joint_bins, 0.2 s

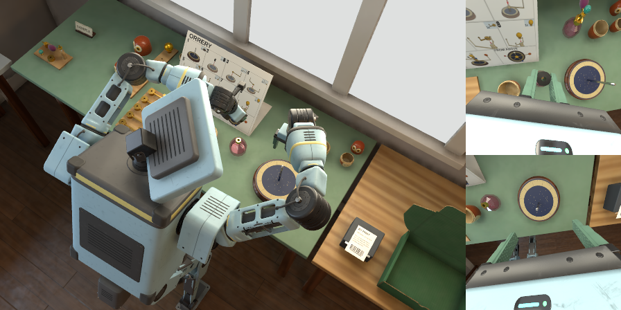R joints -2 133 31 106 127 -79 33, 447 -339 301, -1 0 -100, 0 -100 0, 110. L joints 136 3 -103 88 -92 66 66, 529 -93 239, 42 -18 -89, -38 -92 0, 24. Torso joints 435. Base. Camera -293 -509 1635, 42 22 -88, 50 -86 2

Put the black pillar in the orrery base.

127 129 128 128 128 128 128 255 128 128 128 128 128 128 128 1 128 122 103 126
